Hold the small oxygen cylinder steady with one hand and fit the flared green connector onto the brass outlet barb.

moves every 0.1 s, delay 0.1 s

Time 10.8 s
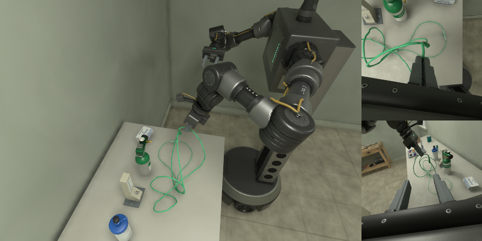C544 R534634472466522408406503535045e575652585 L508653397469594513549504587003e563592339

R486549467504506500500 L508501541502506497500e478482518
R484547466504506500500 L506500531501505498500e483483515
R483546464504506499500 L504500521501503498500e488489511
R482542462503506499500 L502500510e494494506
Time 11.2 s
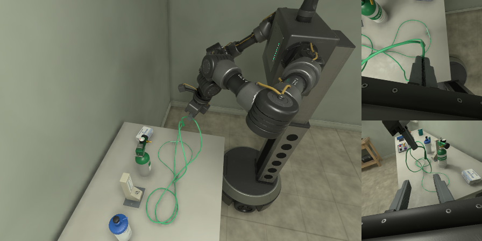C544 R528653458459527413410501543045e579664569 L511654410474595517555501584003e556586345

R481540460503506500500
R480532462502505500500
R482522468502504500500
R486514476
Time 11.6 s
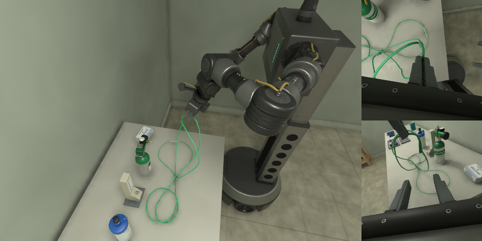C544 R521667442454531416412500548045e581669553 L511654411474595517555500584003e555585346

R490508484
R494503493500501500500
hold
hold
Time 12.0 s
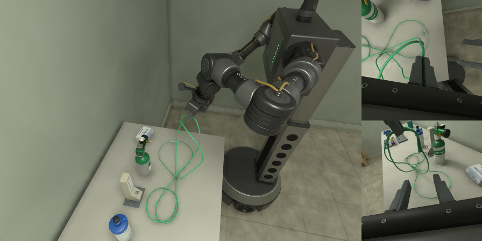C544 R518669438453531417413500549045e580669549 L511654411474595517555500584003e555585346

hold
hold
R500500500
L500501499
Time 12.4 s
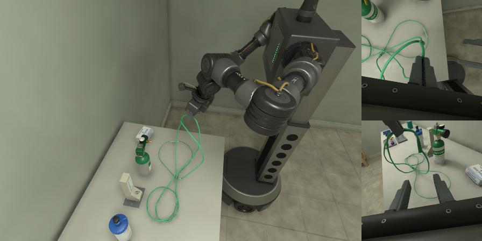C544 R518669438453531417413500549045e580669549 L511654411474595517555500584003e555585346

hold
hold
hold
hold
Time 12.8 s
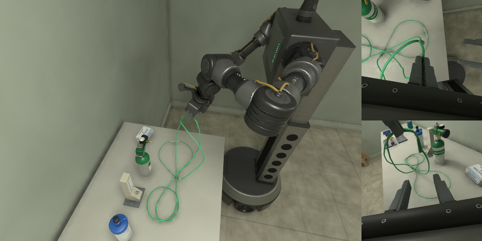C544 R518669438453531417413500549045e580669549 L511654411474595517555500584003e556585346

hold
hold
hold
Re491492508
Re482483515
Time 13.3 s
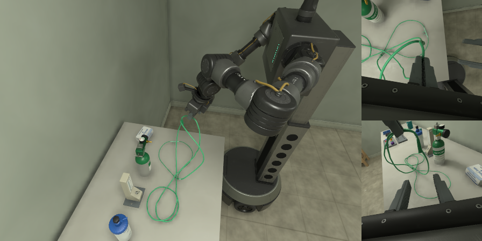C544 R518669438453531417413500549045e579668550 L511654411474595517555500584003e556585346

Re477477517
Re478475516
Re478474513
R496501496500500501485e483479504
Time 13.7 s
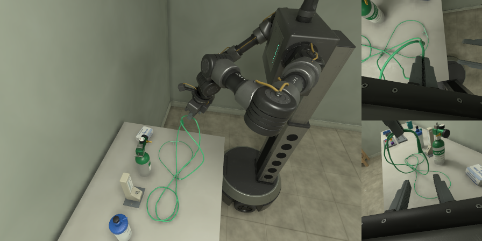C544 R518669438453531417413500549045e570658556 L511654411474595517555500584003e556585346

R490503488501500504500e489488491
R483505479501501506500
R476508471501501509500
R472509467501501510500
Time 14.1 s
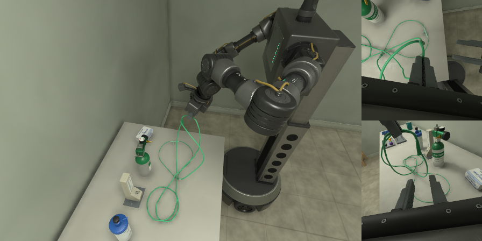C544 R513671432451529418414494550030e566654548 L511654411474595517555500584003e556585346

R472510466502501509500
R476508470502501506500
R481506475501501504500
R486506481
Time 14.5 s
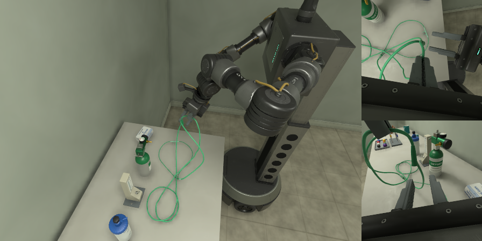C544 R502674419447525419415484550030e565651531 L511654411474595517555500584003e556585346

R489505484
R492503489
hold
hold
